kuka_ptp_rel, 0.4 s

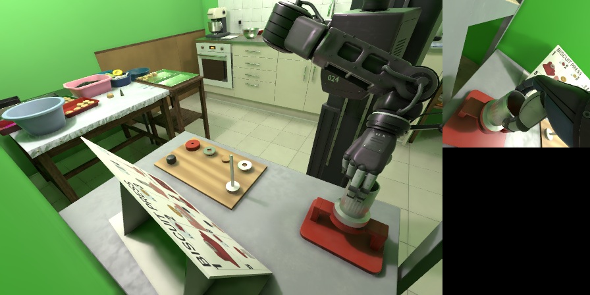R joints 104 -15 -107 97 66 -81 115, 402 205 1000, 0 0 -100, 100 6 0, 46, tips 12 10 104, 20 68 105, 6 68 105, -8 35 48, -18 34 44. Torso joints 697. Base. Camera 789 268 1327, -47 -66 -58, -78 62 -7

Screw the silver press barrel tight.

PTP_REL {A1 2.22, A2 -1.16, A3 -1.87, A4 -0.29, A5 2.04, A6 1.55, A7 2.68}
GRIP(54.3)
SET_thumb({thumb_x -2.9, thumb_y -18.1, thumb_z 1.2})
SET_index({index_x 2.4, index_y 12.7, index_z 0.2})
SET_middle({middle_x 0.8, middle_y 12.7, middle_z 1.4})
SET_ring({ring_x 0.1, ring_y -0.9, ring_z 0.1})
SET_little({little_x -0.1, little_y -0.8, little_z 1.8})
